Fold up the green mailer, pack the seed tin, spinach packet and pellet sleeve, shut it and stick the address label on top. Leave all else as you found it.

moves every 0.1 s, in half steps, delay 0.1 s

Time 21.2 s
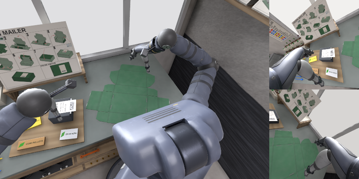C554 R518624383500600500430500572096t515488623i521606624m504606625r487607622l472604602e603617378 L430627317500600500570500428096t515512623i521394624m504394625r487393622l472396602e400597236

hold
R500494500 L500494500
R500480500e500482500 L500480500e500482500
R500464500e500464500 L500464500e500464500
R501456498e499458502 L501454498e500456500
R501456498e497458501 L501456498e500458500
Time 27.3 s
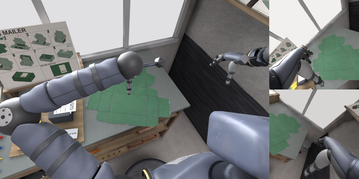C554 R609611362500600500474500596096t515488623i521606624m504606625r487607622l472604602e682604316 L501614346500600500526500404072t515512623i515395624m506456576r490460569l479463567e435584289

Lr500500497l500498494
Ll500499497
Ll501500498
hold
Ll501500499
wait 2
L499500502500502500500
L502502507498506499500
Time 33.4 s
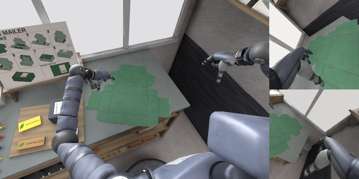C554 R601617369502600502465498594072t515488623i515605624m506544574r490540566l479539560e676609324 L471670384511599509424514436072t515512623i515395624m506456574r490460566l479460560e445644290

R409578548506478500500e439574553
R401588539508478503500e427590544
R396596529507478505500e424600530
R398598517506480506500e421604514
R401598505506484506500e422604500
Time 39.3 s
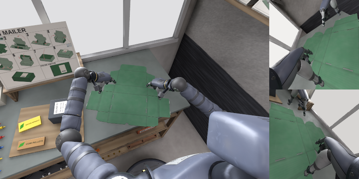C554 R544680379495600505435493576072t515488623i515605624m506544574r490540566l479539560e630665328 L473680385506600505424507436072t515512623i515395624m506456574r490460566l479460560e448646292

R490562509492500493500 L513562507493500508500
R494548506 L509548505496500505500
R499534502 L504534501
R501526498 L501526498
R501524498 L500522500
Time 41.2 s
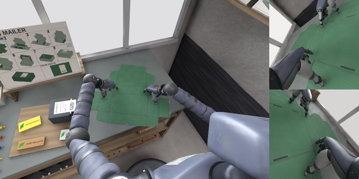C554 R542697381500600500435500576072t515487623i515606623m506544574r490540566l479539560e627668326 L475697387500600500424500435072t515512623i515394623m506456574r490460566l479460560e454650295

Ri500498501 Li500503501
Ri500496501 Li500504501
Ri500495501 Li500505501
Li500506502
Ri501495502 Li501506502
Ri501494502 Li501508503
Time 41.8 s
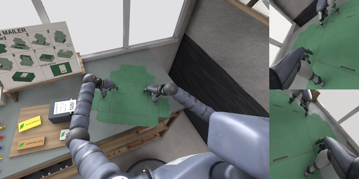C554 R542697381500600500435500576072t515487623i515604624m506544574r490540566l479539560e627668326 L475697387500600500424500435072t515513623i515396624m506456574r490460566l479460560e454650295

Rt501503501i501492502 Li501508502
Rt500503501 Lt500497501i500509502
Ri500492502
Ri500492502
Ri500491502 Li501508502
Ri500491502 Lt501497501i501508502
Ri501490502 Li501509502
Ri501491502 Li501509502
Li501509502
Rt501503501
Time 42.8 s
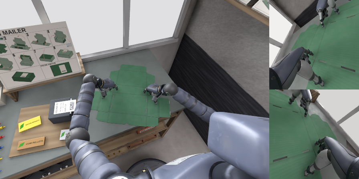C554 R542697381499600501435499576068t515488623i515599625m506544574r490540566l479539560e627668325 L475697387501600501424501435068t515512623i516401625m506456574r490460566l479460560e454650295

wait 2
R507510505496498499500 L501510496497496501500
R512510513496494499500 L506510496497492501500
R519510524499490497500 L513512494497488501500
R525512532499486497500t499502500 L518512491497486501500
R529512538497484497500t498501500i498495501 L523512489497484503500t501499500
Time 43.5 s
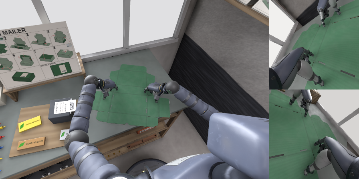C554 R544697384498600501430498572065t517489624i518596626m506544574r490540566l479539560e629667327 L477697386501600501429502430066t515511623i514404626m506456574r490460566l479460560e453652293

R532512541497482497500i497496501 L527512490495482502500
R532512541497482497500i497497500 L531514490496482501500i503503501
R528512540497482497500t499499500i497497500 L531514490496482501500t500502500i503501501
R527512539499484496500t499499500i497498500 L529514489495482502500i503500500
R525512537499484496500 L529514489495484502500i503499500
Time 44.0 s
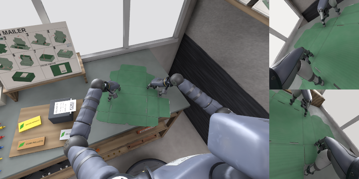C554 R551697395498600501418498557066t515489623i516596626m506544574r490540566l479539560e632660332 L484697384500600501444501417066t515512623i514406627m506456574r490460566l479460560e453656288

R523512531497486497500t500499500i497498500 L527514490496488501500i504498500
R519510526497490497500i498498500 L524514493496490501500
R514510520497494497500i498499500 L517512493496492501500i503500500
R510510514497496497500 L512512496495494502500i501501500
Ri499499500 L508512496i501501500
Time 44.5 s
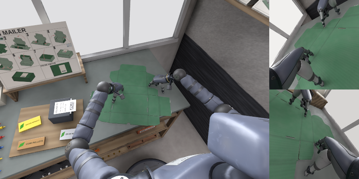C554 R554697400498600500412498548068t515488623i515597626m506544574r490540566l479539560e632658334 L489697382500600501453501412068t515512623i516402626m506456574r490460566l479460560e454658286

Ri499499500 L505510498
R503500503i499499500 L503502499
R505488504499500497500t500504501i499495501 L501488498498502499500t500496501i501506501
R511470510504500506500 L489470500508502494500i501507502e481490489
R518454515511502517500t500507501i501496501 L476456502518500491500t500493501i499504501
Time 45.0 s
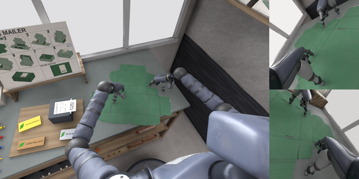C554 R556694402497600501412497548063t515491624i514594626m506544574r490540566l479539560e633657335 L489694382502600503452504412063t515509624i517407627m506456574r490460566l479460560e452657285

R521460520512502521500t500508502i501498501m500500499r500500499l500500499 L472462507521500488500t500494501
R516474527511500523500t500504500i501502499m501500500 L474474514522500486500i498497498
R511488534511500523500t500504500i500502499m500499500 L470488524522500486500t500495500i499498498
R510496538514500522500t500506499i500498498m500500501 L469496527521500488500i499499499
R510500538514500522500t500504500i500498498r500500501 L472500526521500488500t500496500i500504500
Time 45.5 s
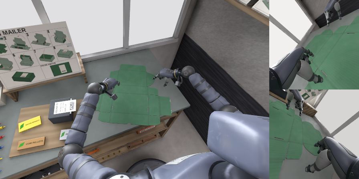C554 R559687409478597511415475547054t515498625i515592627m506543574r491540566l479539559e638657332 L482688387512597522454525415056t515502625i515406625m506456574r490460566l479460560e448658280

R509498539514500522500t500504499 L474498527522500486500t500496499i500505498
R509498539514500522500t500505495i500494490 L473500529522500486500t500496498
R509502535512500521500i500496494m500500499 L474500527521500488500t500495496i500505492
R505502521506502513500t500505493i500497492 L484500516513498494500t500495493i500504493
R502500507t500504497i500498498 L494500504t500496493
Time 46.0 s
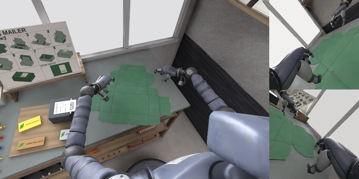C554 R560687420459589522422454543043t515507620i515585619m506544574r491540566l479539559e635660331 L475687395522589540458546422044t515494622i515414620m506456574r490460566l479460560e450660279

Rt500508500i501491497m500500498r499501498l500501499 L500500500502500501500t500495499i500504499
Rt500501499i500499500m500500501r499501500l500500501 Lt499499499i500500499
Rt499499498i500503500m500500501l500500501 Lt499500499
R500500494500502500500t500497497m500500501r500500501 L499500496
R498498457500514500500 L493494472500506500500t500500498
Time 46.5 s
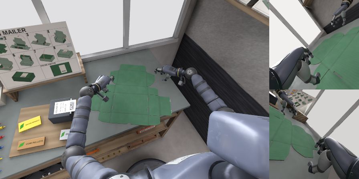C554 R560687420459588523423453544038t515510616i515584617m506544574r490540566l479539560e635661330 L475687395522588541458547422040t515491616i515416616m506456574r490460566l479460560e451661279

R496496416501528498500 L484490450500512500500
R492492391500532500500t500499500 L480486438500514500500
R489490388499534502500e517556404 L480486436500514500500
R489494392499534502500e483572392 L480488438500514500500
R491496393500534500500 L480490436498516499500
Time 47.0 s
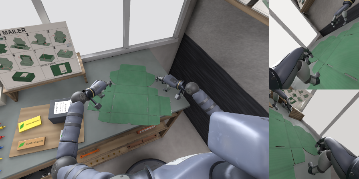C554 R559685393467588534439453564040t515509616i515585617m506544574r490540566l479539560e643674306 L470684379527588538448547428039t515490615i515416616m506456574r490460566l479460560e443660266

R491500393500526500500 L481492434499514497500
R487506392500514500500 L481496434501512498500
R485512391 L483506435500510500500
R483514392 L487518436498506499500
R483516392 L488526437498504499500
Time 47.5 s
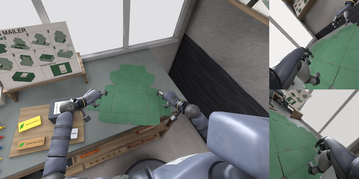C554 R556686363472588538448452571040t515509616i515585617m506544574r490540566l479539560e638683277 L466684360531588535442547433039t515490615i515416616m506456574r490460566l479460560e438659251

R483516392 L488530438
R489520424 L491532459
R495528471 L497532484e503502486
R500534500498500499500 L500534500
R501534504 L501532503
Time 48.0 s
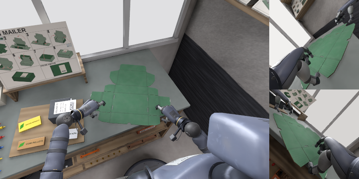C554 R554693347472588538448453571040t515509616i515585617m506544574r490540566l479539560e637682259 L464693351531588535441547434039t515490615i515416616m506456574r490460566l479460560e439659242

R500522500 L502522501
hold
Lt501502501
hold
Lt501503501
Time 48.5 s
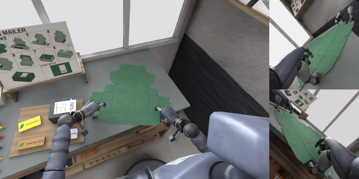C554 R554696347472588538448453571040t515509616i515585617m506544574r490540566l479539560e637682258 L464695351531588535441547434038t515489615i515416616m506456574r490460566l479460560e440660243

R494500500 L504504499
R483498500 L513502498t501503501
R483498500 L516502497t502503501
R489498500 L511502498t502503501
R494490500 L509496499
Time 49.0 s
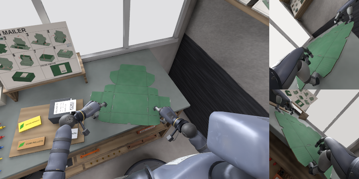C554 R551695347472589537448454571041t512509616i515585617m506544574r490540566l479539560e634683259 L466695351531589535441546434041t512492616i515416616m506456574r490460566l479460560e440660242

R496480501t503501500 L507484498t505501500
R493472502t504501500 L509474499t506500500
R491468501t505501500 L511470500
R492478499 L511478500t507498499
Rt506502500 Lt507497499
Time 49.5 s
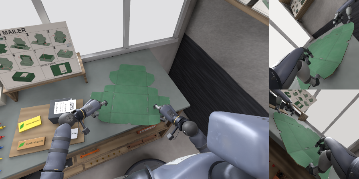C554 R550689347473589538447454571041t512508616i515585617m506544574r490540566l479539560e633684261 L467690351531589535441546434043t512494617i515416616m506456574r490460566l479460560e438658242

Rt507502499 Lt507496499
Lt507496499
R496500501t508502499 L506500500
Lt508496499
Rt508502500
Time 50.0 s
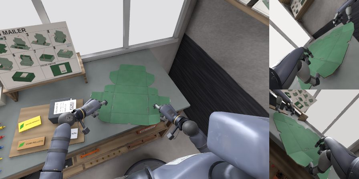C554 R550689347473589537447454571040t513509615i515585617m506544574r490540566l479539560e632684261 L467689351530589535441546434041t514492616i515416616m506456574r490460566l479460560e438658242

Lt508496499
Rt508502500
hold
R487490500t509501500 L517490500
R478476501499498502500t509501499 L525476500501502498500t508497499
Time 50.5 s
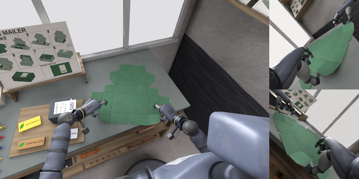C554 R550688347473589537447454571040t514509616i515585617m506544574r490540566l479539560e632684261 L467688351530589535440546434040t514491616i515416616m506456574r490460566l479460560e437658242

R470468500501496503500 L532470499501504498500
R464470500501496503500e477510534 L539472499499504496500
R459474502499496502500t508500500e481508546 L545476499499504496500
R456480504499496502500e482506551 L549482498499504497500t506500500
R456482504499496502500t499499501e481504553 L545482499501504498500t497502501
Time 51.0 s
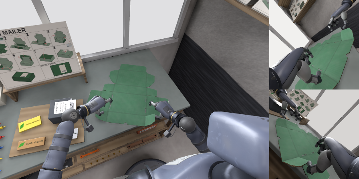C554 R541680347471588536444453569039t522510615i515585617m506544574r490540566l479539560e627686270 L476681350532589533438546436037t521488614i515416616m506456574r490460566l479460560e436656243

R455486501499496502500t494499501e483502553 L546486495501504498500t494503501
R455496501500496500500t493499501e487498548 L544496494501504498500t494502501
R459508502500496500500e486498533 L541506498500504500500
R461518501499496502500e489500526 L541516498500504500500
R461522501500496500500e496498528 L539522497500504500500
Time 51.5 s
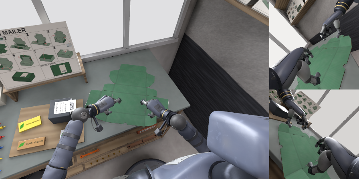C554 R528680348469589535442454567040t515509616i515585617m506544574r490540566l479539560e622687284 L489680349534589532436546439040t516490616i515416616m506456574r490460566l479460560e438658245

R468526501500496500500e495498520 L533526497500504500500
R476528502e493500502 L526528499
R483528500e497502497 L518530498
R487526500e505500504 L513526498
R489528500e511498512 L511528500
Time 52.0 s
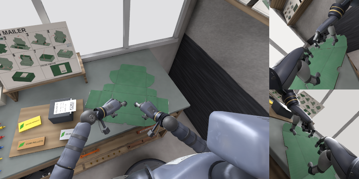C554 R521688348469589534441454566040t515509616i515585617m506544574r490540566l479539560e621686287 L496688349535589531435546440040t515490616i515416616m506456574r490460566l479460560e441662246

R489530500e507498509 L511530500
R491520501 L509522499
R498504499 L503506499
R505466498500498500500 L496472499
R512428496498496499500t500502498i500498497 L492438497t500499498i500501498
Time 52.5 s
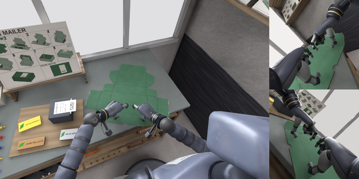C554 R520691348469589534440454566040t515509616i515585617m506544574r490540566l479539560e621686288 L497691349535589531435546440040t515490616i515416616m506456574r490460566l479460560e443664245

R520422492496488494500t500503500i500497500r500500499l500500499 L487430495497506503500t500497500i500503500
R527436490491478488500t500501499i500499498l501500500 L479436493495516509500t500499498i500502497
R529454491488472485500t500502499i500498500 L477452494492522512500t500498500i500502500
R526468492488470485500t500508499i501492498m500500498r500500498l500500499 L478466496492522512500t500494499i500506499m500500498r500499498l500500498
R522480491490470486500t500502494i500497494m500499500r500500501l499500500 L478476496492522512500t500498495i500501496m500501500r500499500l500501500
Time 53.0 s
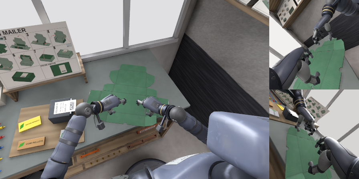C554 R526674345471593523426463556036t515512614i515582615m506544574r490540566l479539560e624682303 L492675347531592523425539447036t515488614i515418614m506456574r490460566l479460560e436656250

R521486488491470484500t500504500i500496499m500500499r500500499l500500499 L477480494491524514500t500496499i501504498m500500499r500500499l500500499
R519492488493470485500t500495499i500504498m500500501r500500501l500500501 L477486494493524514500t500504499i500497498m500500501r500500501l500500501
R519496490492470487500t500499500i500500499l501500500 L477492494493522514500t500501500i500501500
R519498490492470487500t500508497i501493496m500500499r500500499l501500499 L479496495492522516500t500493498i500507498m500500499r500500499l500500499
R519500490494470487500t501503494i501497496m500500501r500500501l501500500 L479500495494522517500t501496495i501503496m500500501r500500501l501500500
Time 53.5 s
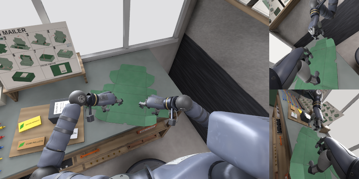C554 R532671341480598509409478534032t515514612i516578611m506544574r490540566l479539559e629674317 L485672345522597510411525462033t515486612i516421612m506456574r490460566l479461559e433650259

R519504490496470486500t501502495 L477502494494522517500t501498495
R517508487496470486500i500501499m500500501r500500501l500500501 L477508492494520517500i500499498m500500501r500500501l500500501
R515524488496474488500t500500499i500498499 L481524493495518515500t500500499i500502499
R512542491495478490500t500502500i501495499m500500498r500500498l500500499 L485542495496514511500t500498500i501505499m500500499r500500499l500500499
R508534494496486494500i500499500m500500499r500500499l500500501 L492534497498508506500i500501500r499500500l501500500
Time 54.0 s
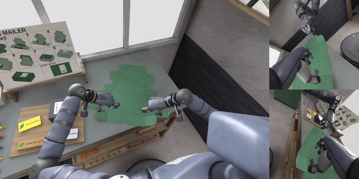C554 R538677338492600501401492507025t516518607i517573607m506544574r490540566l479539559e634668323 L479677343508600502402508481025t516482607i517427607m506456574r490460566l479461559e433647266

Ri500501501m500500501r500501500l500500501 Lr499500500
Rm500500501r500500501l500500501 L500500500499500502500r500500501l500500501
Lm500500501
R500500500500502500500t500498500i500503500 Lt500502500i500497500
R502500505504520508500 L485500507504490489500
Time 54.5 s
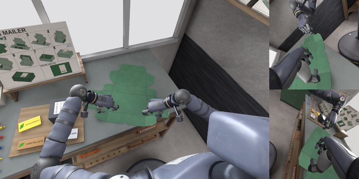C554 R538679338493600500400493505024t516520607i517574608m506543574r490540566l479539560e634668323 L478679343506600501402507482025t516481607i516426608m506456574r490460567l479461560e434648267

R505500510509540518500t500498500 L468498518508476477500t500503500r500500499
R509498512511550523500t500497500i500502499 L459498521510468472500t499503501i499497500
R508498513510554525500 L459500521510466472500t499502500
R510502514510554525500t499496503i499504503 L459506521511466474500t499504504i499496504
R514508514513554524500t499498502i499502503 L459514521513466475500
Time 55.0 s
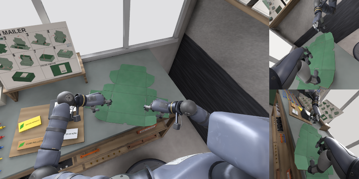C554 R539678342476596515416471547030t516516607i516578608m506543574r490540566l479539560e640676305 L469679349528595515415532457031t516485608i516421609m506456575r490460566l479461560e433651257

R527524507515554524500t499494508i499506509 L458526517512464479500t499506507i499495508
R541540504517550523500 L458534511510464482500t500504505
R534542499514534514500 L473536505508474488500e509516467
R513538498 L491534501t500501502
R499534502 L499534502
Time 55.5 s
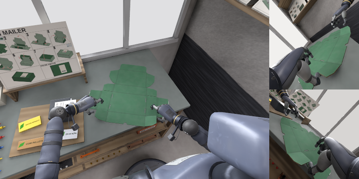C554 R546686343470589535443454568039t515510615i515584617m506543574r490540566l479539560e643681277 L461686352536588531434547442040t515490615i514416617m506456575r490460566l479461560e435655248

R497534501 L503532503
R496524501 L507522498
R489512500 L514512496
R487496502 L513496498
R489480502 L511480500
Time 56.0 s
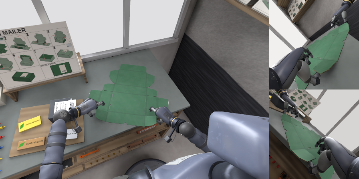C554 R544692344470589535443454568039t515510615i515584617m506543574r490540566l479539560e642682274 L462692352536588531434547442040t515491616i514416617m506456575r490460566l479461560e438658248

R487468502 L513468498
R483466500 L518466498
R478466501 L522466497500502500500
R471468503 L529468497
R466472505500502500500 L535472497500502500500
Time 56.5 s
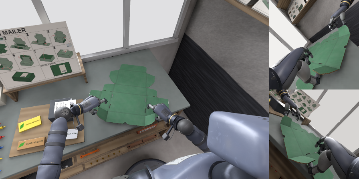C554 R539683345470589535443454568040t515509615i515584617m506543574r490540566l479539560e633685279 L468683351535588530433547442040t514491616i514416617m506456575r490460566l479461560e435655247

R464476504 L538476494
R474484501 L527484497t501499500
hold
Rt501500501
hold
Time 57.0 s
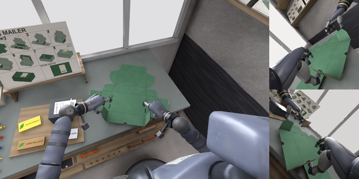C554 R533679345470589536444454568040t515509615i515584617m506543574r490540566l479539560e625686281 L473679351535589530433547442040t515491616i514416617m506456575r490460566l479461560e435655247

L501500498
hold
hold
R484496503t500501499 L515496499
R464494504e469504521 L535492497500502500500
R458500504e473500533 L542498496
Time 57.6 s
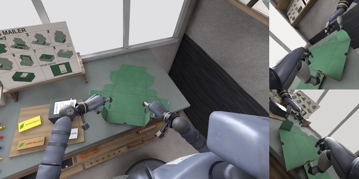C554 R532679345470589536444454568040t515509616i515584617m506543574r490540566l479539560e624687281 L475679351536588530433547443040t515491616i514416617m506456575r490460566l479461560e435655246

R460508505e483498536 L542508496t501500499
R463514504500502500500e487496536 L540516495500502500500
R463518504e488496534 L540518495
R467524503e493496532 L534524495
R475528504t501500500e498498518 L525528496
